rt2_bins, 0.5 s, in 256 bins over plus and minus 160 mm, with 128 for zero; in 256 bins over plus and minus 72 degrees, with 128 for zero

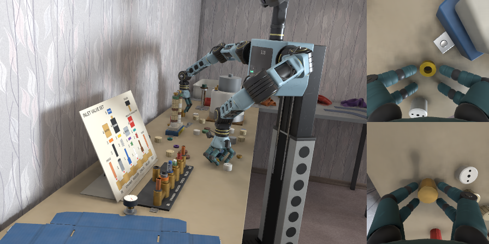R 253 -711 844, 0 0 -100, -78 62 0, 36, tips 19 -26 131, 19 26 131, -19 25 131, -19 -26 131. L 312 110 794, 0 0 -100, -93 -36 0, 35, tips 19 25 110, 19 -25 110, -19 -25 110, -19 26 110. Base. Camera 881 1439 1348, -28 -93 -25, -96 27 7

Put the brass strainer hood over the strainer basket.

0 127 127 128 128 128 128 255 128 150 115 128 96 105 128 97 106 128 160 105 128 129 128 128 128 129 214 128 124 128 128 131 128 128 131 128 128 125 128 128 128 128
